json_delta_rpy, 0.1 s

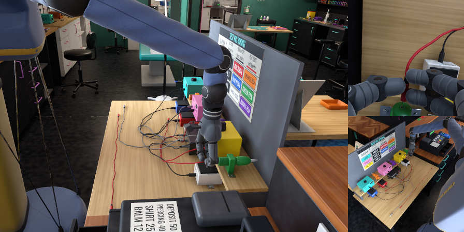R 701 -759 951, 1 1 -100, 16 99 1, 0, tips 0 -12 159, 15 9 161, -15 11 161. Base. Camera 304 -1469 1501, 32 85 -43, 94 -33 5

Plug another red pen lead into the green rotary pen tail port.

{"arm": {"position": {"x": 2.3, "y": -0.4, "z": -0.1}}}
